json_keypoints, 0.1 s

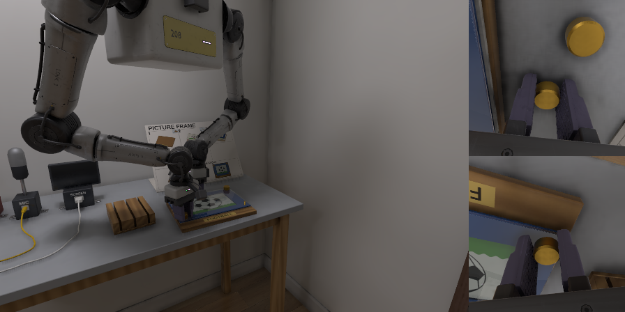R 64 -51 37, 0 0 -100, -7 -100 0, 24. L -58 158 14, 0 -1 -100, -83 56 -1, 24. Base. Camera 567 -555 398, -51 82 -25, 85 53 0
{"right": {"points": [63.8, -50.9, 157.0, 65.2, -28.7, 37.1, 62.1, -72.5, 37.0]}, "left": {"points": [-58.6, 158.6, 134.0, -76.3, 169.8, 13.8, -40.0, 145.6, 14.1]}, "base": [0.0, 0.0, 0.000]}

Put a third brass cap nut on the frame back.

{"right": {"points": [63.6, -51.1, 157.1, 65.6, -21.3, 37.2, 61.4, -80.3, 37.0]}, "left": {"points": [-58.4, 159.0, 157.5, -67.3, 160.9, 37.4, -48.1, 155.4, 37.5]}}
